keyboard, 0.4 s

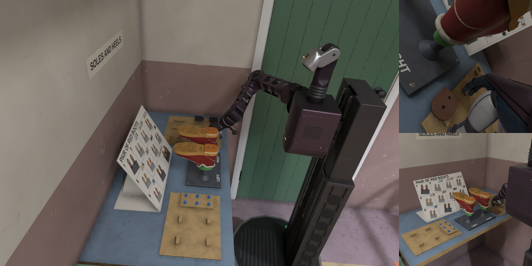R 129 857 1226, 1 94 33, -100 5 -9, 67, tips 13 0 104, 20 79 105, 5 79 105, -8 34 56, -17 33 50. Base. Camera 1676, 3 56 83, 100 -6 0

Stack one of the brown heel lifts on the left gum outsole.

> f9 s4 x1
